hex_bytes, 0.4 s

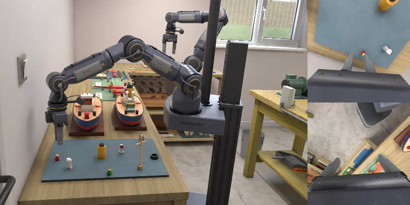R 116 238 2000, 0 100 -1, -57 -1 -82, 110. L -331 478 1052, 0 100 0, 48 0 -88, 29. Base. Camera 563, 2 28 96, 100 -6 0

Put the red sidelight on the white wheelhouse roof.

8038057FE8008008000007698D392B7EE8117D7BBD800800800
